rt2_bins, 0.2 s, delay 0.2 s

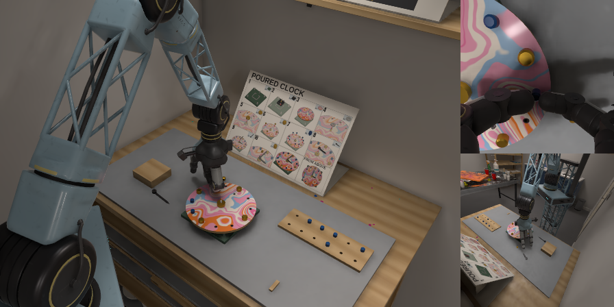R 515 418 920, 0 0 -100, 4 100 0, 4, tips 0 -16 158, 30 95 176, 0 12 160, -30 102 174. Camera 164 -516 1778, 32 74 -59, 92 -39 2

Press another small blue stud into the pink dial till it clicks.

0 128 128 130 128 128 128 255 128 128 128 128 128 128 128 128 128 128 128 128
